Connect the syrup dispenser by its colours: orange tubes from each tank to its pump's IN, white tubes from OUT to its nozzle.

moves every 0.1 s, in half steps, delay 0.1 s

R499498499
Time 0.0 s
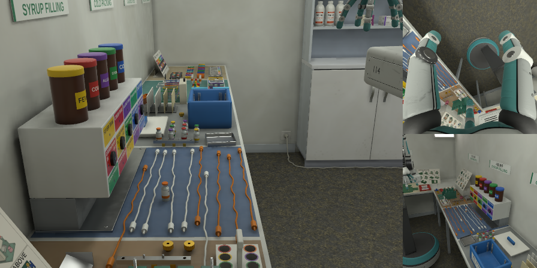C519 R626519557500600500510500401158t500410647i585472647m553573647r447573647l415472647e618411466

R487500485500490500500t500504500i496501500m498497500r502497500l504501500
R467502464499474501500t500507500i493502500m496494500r504494500l507502500
R444504440497454500500t500510500i491503500m494492500r506492500l509503500
R425506419497434500500t500510500i491503500m494492500r506492500l509503500
R416508409496422502500t500509500i490503500m494492500r506492500l510503500
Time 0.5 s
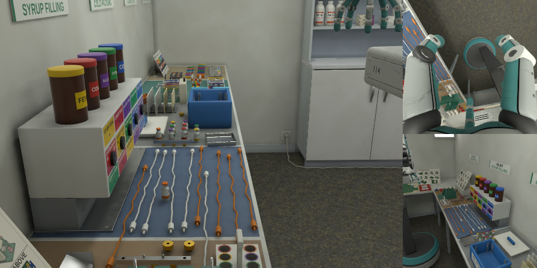C519 R615520545500600499542499409143t500421647i576475647m547564647r453564647l424475647e616410456

R416508406496414502500t500506500i490504500m494491500r506491500l510504500
R414508407497408503500t500505500i490504500m494491500r506491500l510504500
R414508407497404503500t500505500i490504500m494491500r506491500l510504500
R417508410499402504500t500506500i490503500m493491500r506491500l510503500
R420508413499400504500t500507500i489503500m493491500r507491500l511503500
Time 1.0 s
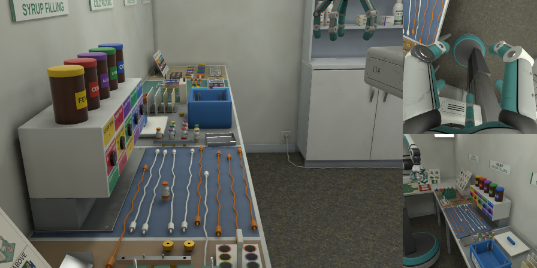C519 R594522523502600497593498465118t500430647i562480647m539553647r461553647l438480647e617409442

R422508417499398504500t500508500i489503500m493491500r507491500l511503500
R423508418500398503500t500509500i489503500m493491500r507491500l511503500
R426508421499400501500t500509500i489504500m493491500r507491500l511504500
R429508421497400503500t500509500i489504500m493491500r507491500l511504500
R430508422497398503500t500509500i489504500m493490500r507490500l511504500
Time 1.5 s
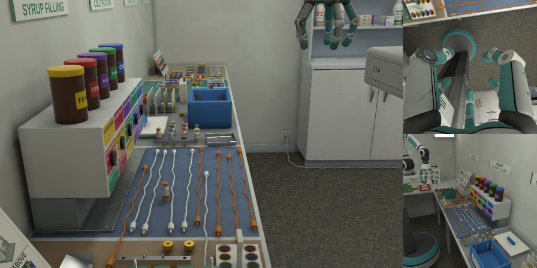C519 R571525498502600499578499563084t500444647i545485647m527538647r472538647l455486647e627410433

R433506422497398503500t500510500i489504500m493490500r507490500l511504500
R433506422496398502500t500510500i489504500m493490500r507490500l511504500
R435508420496398502500t500511500i488504500m493490500r507490500l512504500
R436508419496398502500t500511499i488504499m493490499r507490499l512503499
R439508416496398499500t500511499i494502499m496495499r504495499l506502499
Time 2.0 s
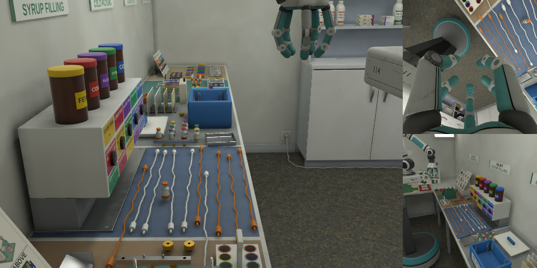C519 R554527476502600500493501600050t500460647i528491647m517524647r483524647l472491647e629410439

R439508413496398499500t500511500i495501500m497496500r503496500l505501500
R438508410496398499500t500511500m499498500
R440508406494398500500t500504498i492502497m495493497r505493497l508503497
R438510402494400500500t500518491i473509484m484477484r517477484l527509484
R437510398494400500500t500502500i501500500m500501500r500501500l499500500
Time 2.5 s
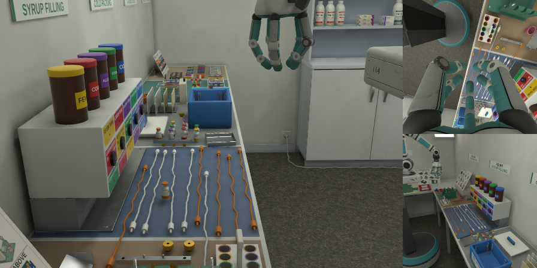C519 R539529454504600500420503559031t500472645i521493645m513517645r487517645l479493645e621409444

R436510395494400500500t500499503
R435510394496404502500t500493504i510498505m505508505r494508505l490498505
R435510394496408502500t500499502i506498503m504505503r496505503l494498503
R436510392494412503500r498502501
R436510392496418504500
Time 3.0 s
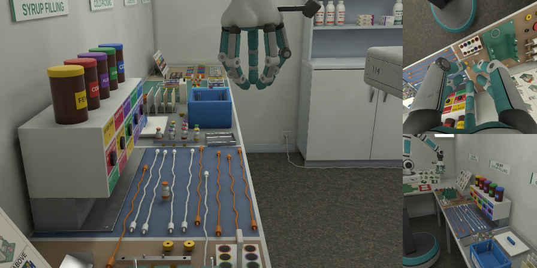C519 R520533422504600501406504466031t500475647i522493646m513519646r487519646l478493646e599411441

R445508409496434504500
R461506434496452504500
R477502463496472504500
hold
hold
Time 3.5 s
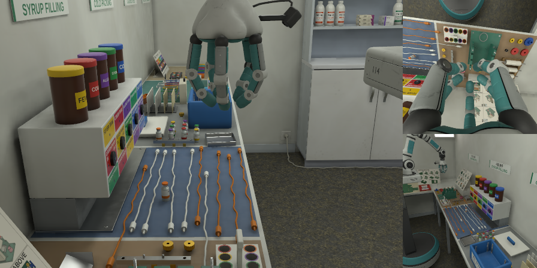C519 R511534407500600500426501433032t500476647i523492647m514519647r486520647l477492647e589414435

hold
hold
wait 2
R502496504
hold
hold
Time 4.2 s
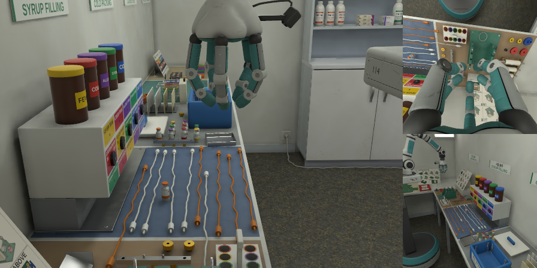C519 R511534407500600500425500433032t500476647i523492647m514519647r486520647l477492647e590414435

hold
B500497500
B500490498
B499481497
R502498510 B499471495
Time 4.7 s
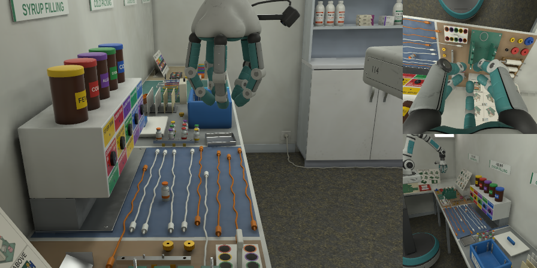C519 R510534411500600500425500434032t500476647i523492647m514519647r486520647l477492647e589413440

B499462494
B498454492
B498447491
B498441491
B498437490
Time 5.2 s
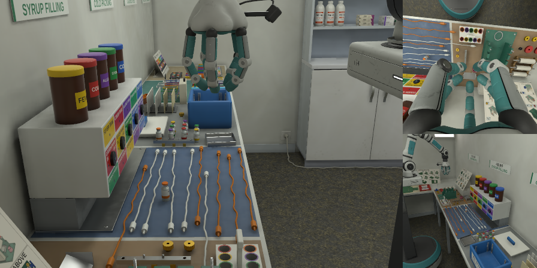C519 R508534441500600500423500436032t500476647i523492647m514519647r486520647l477492647e588413467

B497434489
B497433489
B497432489
B498433489
B498436489
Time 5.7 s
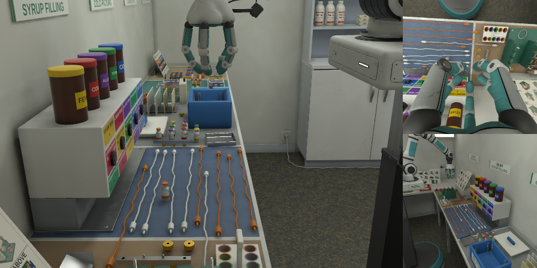C519 R506534483500600500420500439032t500476647i523492647m514519647r486520647l477492647e587413505

B498440490
B498445491
B498452492
B498460493
B499468495
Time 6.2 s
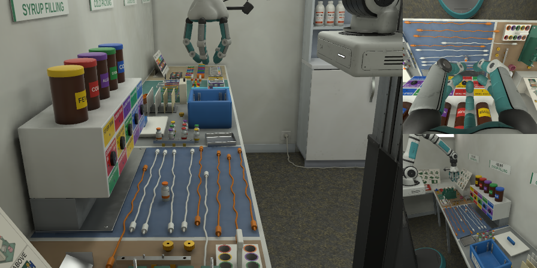C519 R505534516500600500419500442032t500476647i523492647m514519647r486520647l477492647e587413535

B499476496
B499486498
hold
hold
hold
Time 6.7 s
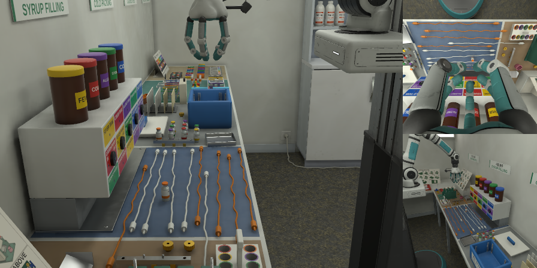C519 R506534523500600500418500443032t500476647i523492647m514519647r486520647l477492647e587414542

hold
hold
hold
R503502503
R501510501e500512500
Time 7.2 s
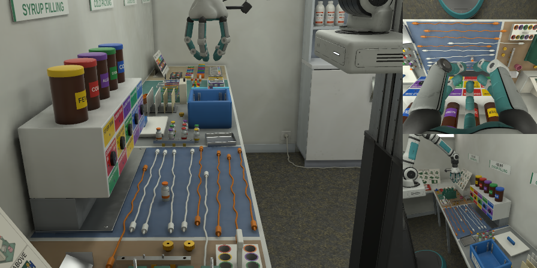C519 R506534523500600500418500443032t500476647i523492647m514519647r486520647l477492647e587414542

R501522501e500524500
R503532503e501534501
R503540503e500540500
R503548503e497544500
R503548503e496544499
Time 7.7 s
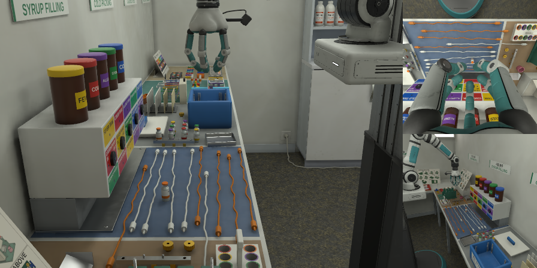C519 R506545523500600500418500443032t500476647i523492647m514519647r486520647l477492647e587423542

R503544503e499542499
R503540503e500542500
R503538503e500542500
R503538503e500542500
R502538504e500542500
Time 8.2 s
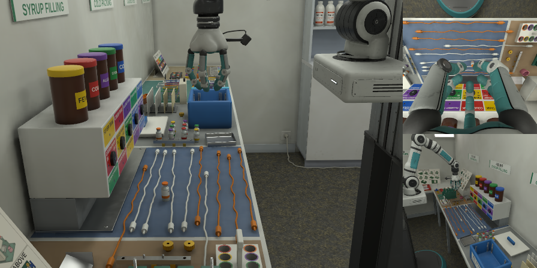C519 R506555523500600500418500443032t500476647i523492647m514519647r486520647l477492647e586432542

R502538504e500542500
R501540501e500542500
R501540501e500542500
R503540503e500542500
R503538503e500540500
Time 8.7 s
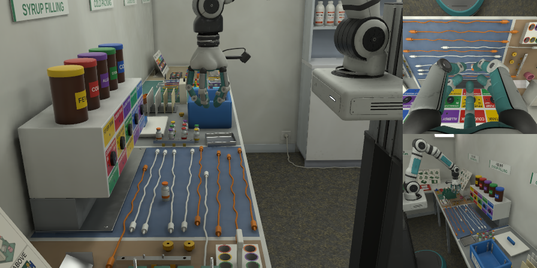C519 R506568523500600500418500443032t500476647i523492647m514519647r486520647l477492647e586446542

R503538503e500540500
R503536503e501540501
R503538503e500542500
R503538503e500542500
R501540501e500542500
